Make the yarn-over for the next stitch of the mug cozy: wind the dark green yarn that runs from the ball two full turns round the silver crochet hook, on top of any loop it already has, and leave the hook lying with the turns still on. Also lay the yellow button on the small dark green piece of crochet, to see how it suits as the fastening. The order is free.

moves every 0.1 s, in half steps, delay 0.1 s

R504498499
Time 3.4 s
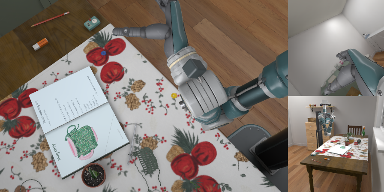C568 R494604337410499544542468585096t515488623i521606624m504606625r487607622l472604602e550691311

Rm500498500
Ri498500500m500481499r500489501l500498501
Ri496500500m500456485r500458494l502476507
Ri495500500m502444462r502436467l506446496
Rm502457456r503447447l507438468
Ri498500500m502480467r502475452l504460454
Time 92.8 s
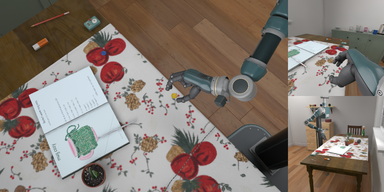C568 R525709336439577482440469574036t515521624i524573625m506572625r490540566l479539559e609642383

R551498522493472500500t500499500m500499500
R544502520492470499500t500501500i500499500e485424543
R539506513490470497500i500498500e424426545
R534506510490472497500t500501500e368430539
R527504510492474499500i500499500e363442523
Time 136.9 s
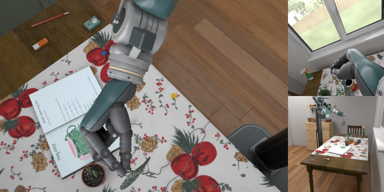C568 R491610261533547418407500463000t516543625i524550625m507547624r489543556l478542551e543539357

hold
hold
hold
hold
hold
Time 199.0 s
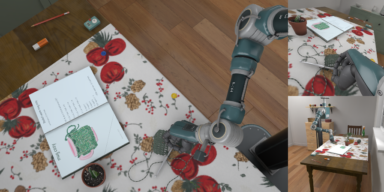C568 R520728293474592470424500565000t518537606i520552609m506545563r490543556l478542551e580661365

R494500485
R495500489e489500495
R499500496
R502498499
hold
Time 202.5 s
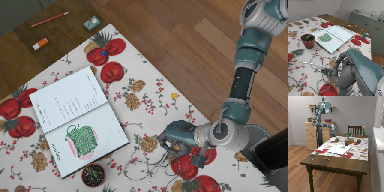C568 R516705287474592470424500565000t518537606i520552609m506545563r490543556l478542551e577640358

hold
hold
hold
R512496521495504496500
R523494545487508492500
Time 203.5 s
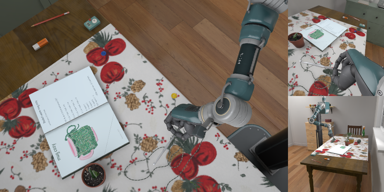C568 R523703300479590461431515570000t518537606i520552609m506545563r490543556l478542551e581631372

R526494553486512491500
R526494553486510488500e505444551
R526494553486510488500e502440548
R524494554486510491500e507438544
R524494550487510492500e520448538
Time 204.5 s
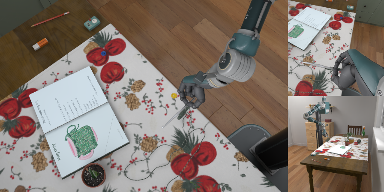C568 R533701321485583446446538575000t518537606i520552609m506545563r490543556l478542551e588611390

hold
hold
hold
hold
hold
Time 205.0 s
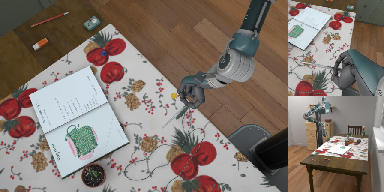C568 R533701321485583446446538575000t518537606i520552609m506545563r490543556l478542551e588611390

hold
hold
hold
hold
hold
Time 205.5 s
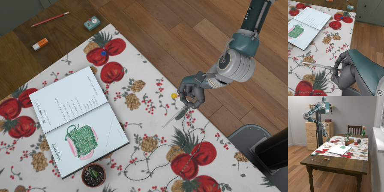C568 R533701321485583446446538575000t518537606i520552609m506545563r490543556l478542551e588611390

hold
hold
hold
hold
hold
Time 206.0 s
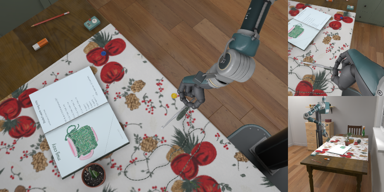C568 R533701321485583446446538575000t518537606i520552609m506545563r490543556l478542551e588611390

hold
R520500518500506500500
R539502533502510499500e554488510
R549504541502512499500e576492506
R549504541500514500500e586494499
R548504539500514500500e586492497
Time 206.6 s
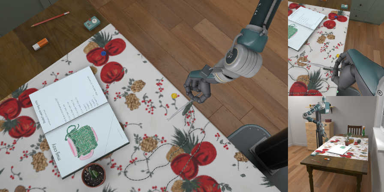C568 R539701327482583448450538578000t518537606i520552609m506545563r490543556l478542551e597610391

R545506539502514499500e587492491
R543512538502514499500e584496483
R540516538502512499500e578498478
R536524536502508499500e565500477
R530530535502506499500e541500482
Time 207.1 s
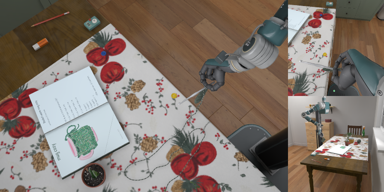C568 R551703338477584451461538584000t518537606i520552609m506545563r490543556l478542551e620608388

R526538533502504499500
R521542532502504499500
R521544532500504497500
R522544531500504497500
R524544532502504499500
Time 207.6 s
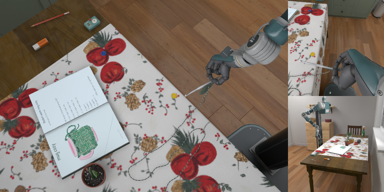C568 R558714348476584452465538585000t518537606i520552609m506545563r490543556l478542551e628609384

R524544532502504499500
R524544532e500512493
R520540530502502499500
R511524519
R504508505502502499500
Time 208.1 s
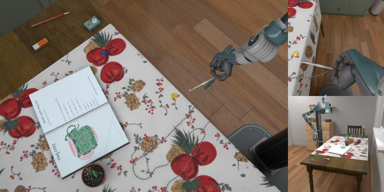C568 R564725357475585453468538587000t518537606i520552609m506545563r490543556l478542551e630613381

hold
hold
hold
hold
hold
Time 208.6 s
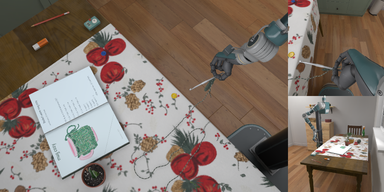C568 R564726358475585454469538587000t518537606i520552609m506545563r490543556l478542551e631613380

R499498496
hold
hold
R499500498
hold
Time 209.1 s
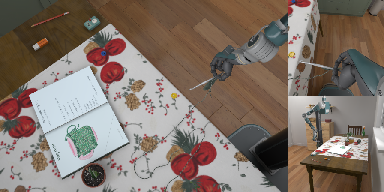C568 R564726358475585454469538587000t518537606i520552609m506545563r490543556l478542551e631613380

hold
hold
hold
hold
hold
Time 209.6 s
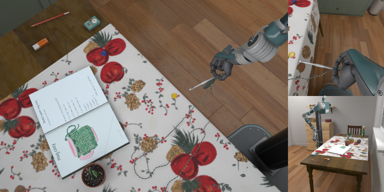C568 R564726358475585454469538587000t518537606i520552609m506545563r490543556l478542551e630613380

hold
hold
hold
hold
hold
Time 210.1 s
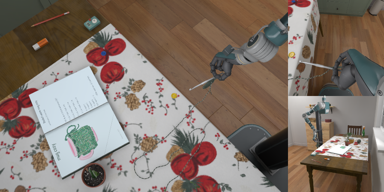C568 R564726358475585454469538587000t518537606i520552609m506545563r490543556l478542551e630613380

hold
hold
hold
hold
hold
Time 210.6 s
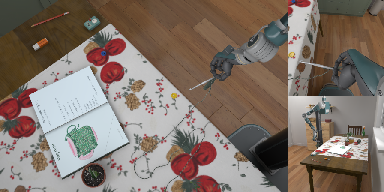C568 R564726358475585454469538587000t518537606i520552609m506545563r490543556l478542551e630613380

hold
hold
hold
hold
hold
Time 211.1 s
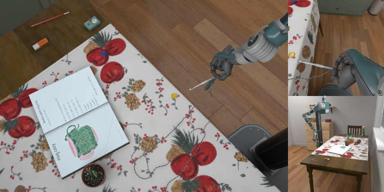C568 R564726358475585454469538587000t518537606i520552609m506545563r490543556l478542551e630613380

hold
hold
hold
hold
hold
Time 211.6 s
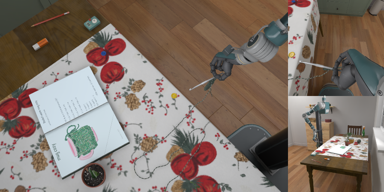C568 R564726358475585454469538587000t518537606i520552609m506545563r490543556l478542551e630613380

R499528498502500496500
R497556500503502493500
R494568499503504493500
R497568500504504492500e466546477
R499564498504502492500e464544477
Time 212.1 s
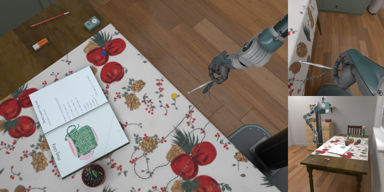C568 R563736359477587456471537588000t518537606i520552609m506545563r490543556l478542551e627620377

R500560497504500492500e467540475
R507550490504496495500e477534475
R514538482504488495500e486524481
R523526474503478498500e497514485
R527518466502472499500
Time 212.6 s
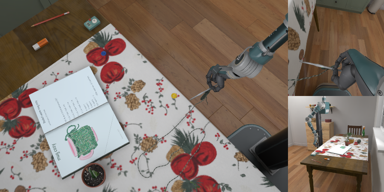C568 R565751357484589458470536588000t518537606i520552609m506545563r490543556l478542551e621630370

R532512462500468500500
R532506462500468500500
R531498465500468500500
R527490466500470500500
R524478468498476504500
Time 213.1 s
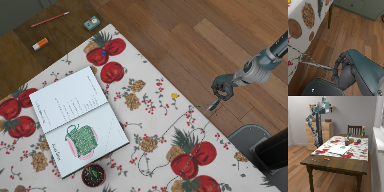C568 R574754348496589455447536577000t518537606i520552609m506545563r490543556l478542551e623630368

R520466473493484507500
R516452478490490507500
R510442483489490508500e524458530
R506438488489490508500
R503438493489494508500
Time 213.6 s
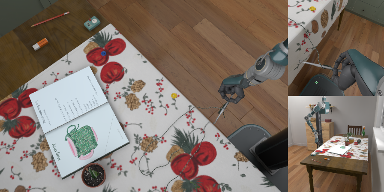C568 R579743341499586450434537565000t518537606i520552609m506545563r490543556l478542551e631623372

R497438500490504507500
R493442510494514505500
R484452522495522504500
R475462530495526504500
R471476536497530502500
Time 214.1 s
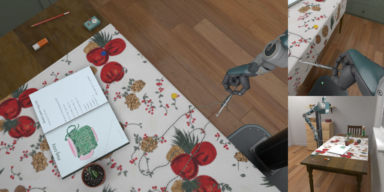C568 R577728343491582444436539566000t518537606i520552609m506545563r490543556l478542551e637612377

R467490539498532501500e497500502
R462502540500532500500
R458510541500532500500e492522489
R459516542500532500500e492528486
R464516539500530500500e486526491
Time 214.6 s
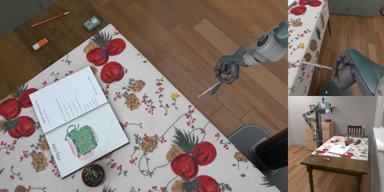C568 R567725354474581447457539581000t518537606i520552609m506545563r490543556l478542551e637613377

R478508524500518500500
R492502506
hold
R500500497503500500500
hold
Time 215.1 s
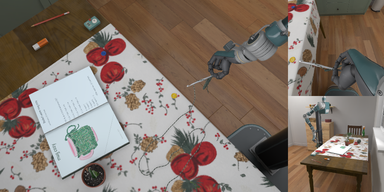C568 R562728360467581451469539586000t518537606i520552609m506545563r490543556l478542551e635616375

hold
hold
hold
hold
hold
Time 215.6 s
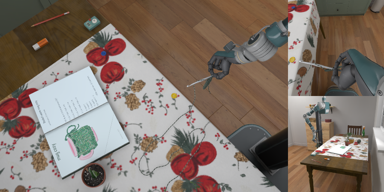C568 R562728360467581452469539587000t518537606i520552609m506545563r490543556l478542551e635616375

hold
hold
hold
hold
hold
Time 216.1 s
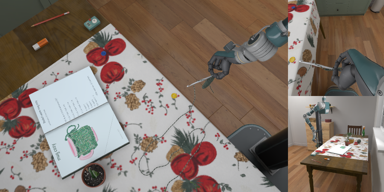C568 R562728360467581452469539587000t518537606i520552609m506545563r490543556l478542551e635616375

hold
hold
hold
hold
hold
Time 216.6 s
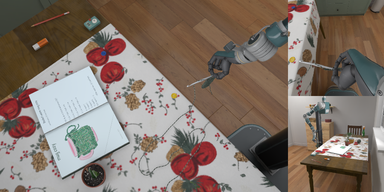C568 R562728360467581452469539587000t518537606i520552609m506545563r490543556l478542551e635616375

hold
hold
hold
hold
hold
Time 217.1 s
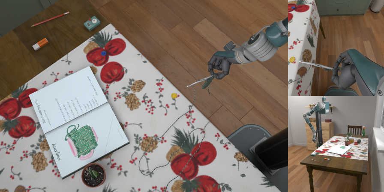C568 R562728360467581452469539587000t518537606i520552609m506545563r490543556l478542551e635616375

hold
R494526499505502489500
R488554501509506479500
R484566502511506475500e420540509
R490564500513506473500e422538502
R498558494513502473500
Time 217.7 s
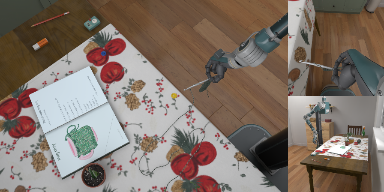C568 R560737361476587457476537590000t518537606i520552609m506545563r490543556l478542551e625622376

R504554485511498475500
R514550475511488477500
R521544468510480480500
R527534463508476484500
R532526459507474490500
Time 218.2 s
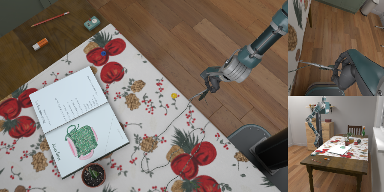C568 R563752357497594466478532592000t518537606i520552609m506545563r490543556l478542551e612631371

R535516457504470495500e500510490
R538508453500468500500e508502497
R536498454497468502500
R536492454498470504500
R534482458496472508500
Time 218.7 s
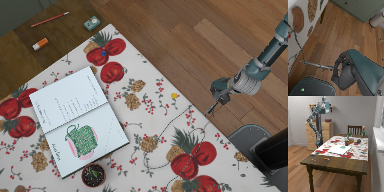C568 R573756346510595470454531583000t518537606i520552609m506545563r490543556l478542551e613634369

R532472459493474510500
R530460463491478514500
R527454463487480517500
R524448468487480517500e540462518
R519444471489480515500e536462519
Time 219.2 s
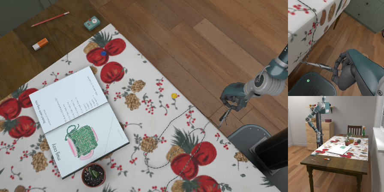C568 R582747336508593465433531568000t518537606i520552609m506545563r490543556l478542551e624628371

R511442475493488515500e538464515
R508440477495498514500e539466509
R501436482497502512500
R497434485498502511500
R492434486498504511500
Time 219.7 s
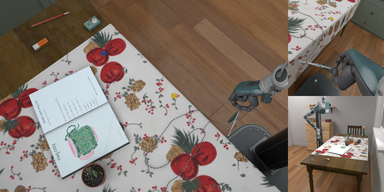C568 R585731329499591460424526560000t518537606i520552609m506545563r490543556l478542551e634618374

R488436484497504512500e525468507
R483440483497506512500e517474507
R474444482497508510500e515482504
R467446482497510510500e512488499
R463448480497510510500
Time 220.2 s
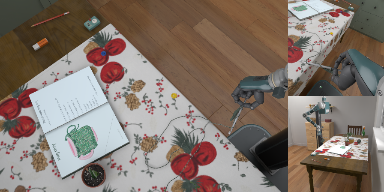C568 R580714325488590458425520563000t518537606i520552609m506545563r490543556l478542551e640610376

R460452479496510508500
R456454480496512508500
R451458481495512511500e496512495
R450466482495512511500
R445476486494512512500
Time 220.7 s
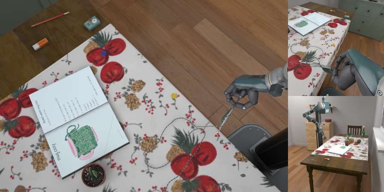C568 R569702320477587456430516570000t518537606i520552609m506545563r490543556l478542551e641611375

R442482488491512514500
R439490490489514513500
R437494491491514514500e481536481
R434496491491514514500
R434496491491514514500
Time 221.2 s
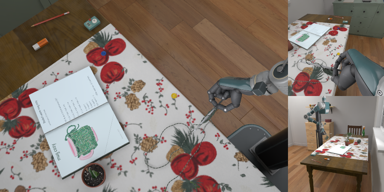C568 R552697317461580453437514576000t518537606i520552609m506545563r490543556l478542551e639619370

R436498490489514513500
R440496492491514514500e480536475
R462498495e485522486
hold
R500500497
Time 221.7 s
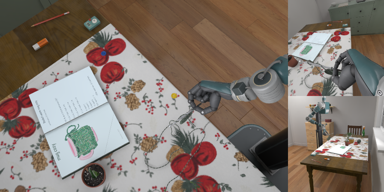C568 R536696316447570453445514582000t518537606i520552609m506545563r490543556l478542551e634628364

hold
hold
hold
hold
hold
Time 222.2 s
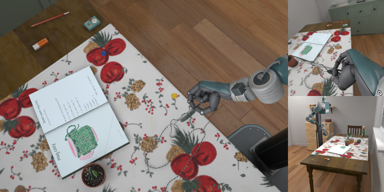C568 R536696316447571453445514582000t518537606i520552609m506545563r490543556l478542551e634628364

hold
hold
hold
hold
hold
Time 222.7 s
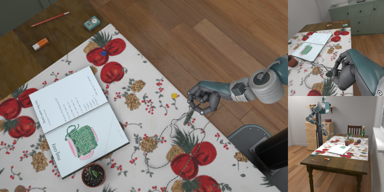C568 R536696316447571453445514582000t518537606i520552609m506545563r490543556l478542551e634628364

hold
hold
hold
hold
hold
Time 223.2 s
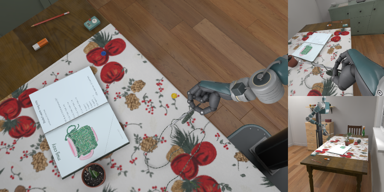C568 R536696316447571453445514582000t518537606i520552609m506545563r490543556l478542551e634628364

hold
hold
hold
hold
hold
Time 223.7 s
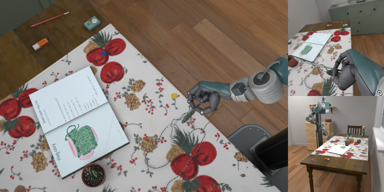C568 R536696316447571453445514582000t518537606i520552609m506545563r490543556l478542551e634628364

hold
R481500511498504501500
R462502525498506501500
R452502532498506501500e464508519
R452502532498506501500e462506520
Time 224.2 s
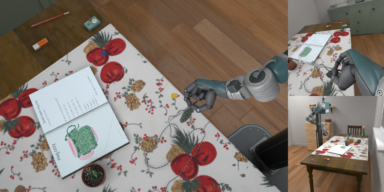C568 R532696318446570453446514583000t518537606i520552609m506545563r490543556l478542551e632629364

R454502531498506501500e465506516
R455500530500506503500e467506512
R456502532500506503500
R459502535
R464506539498504501500
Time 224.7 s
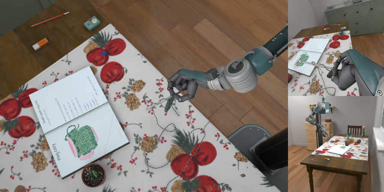C568 R519697328442568455451514586000t518537606i520552609m506545563r490543556l478542551e623631368

R469508542
R473510544
R474512546500500503500
R476514549e493502500
R479514550
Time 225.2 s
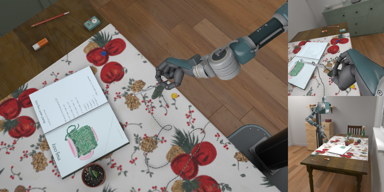C568 R510699340440567456452515587000t518537606i520552609m506545563r490543556l478542551e618630371

R479514550498500501500
R479514545
R487508527
R496502508
hold
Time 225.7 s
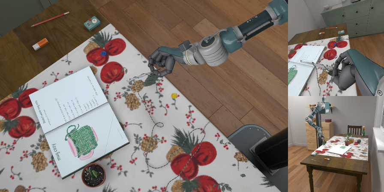C568 R505703352440566455452515586000t518537606i520552609m506545563r490543556l478542551e615630372

hold
hold
hold
hold
hold
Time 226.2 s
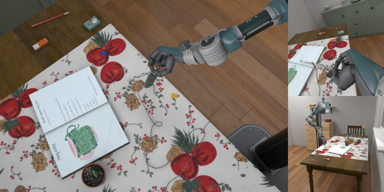C568 R505703352440566455452515586000t518537606i520552609m506545563r490543556l478542551e615630372

hold
hold
hold
hold
hold
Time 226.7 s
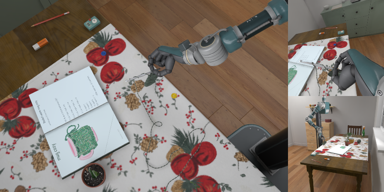C568 R505703352440566455452515586000t518537606i520552609m506545563r490543556l478542551e615630372

hold
hold
hold
hold
hold
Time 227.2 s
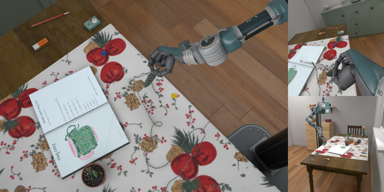C568 R505703352440566455452515586000t518537606i520552609m506545563r490543556l478542551e615630372

hold
hold
hold
hold
hold
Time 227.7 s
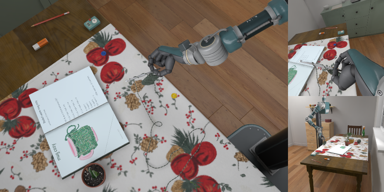C568 R505703352440566455452515586000t518537606i520552609m506545563r490543556l478542551e615630372

hold
hold
hold
hold
hold
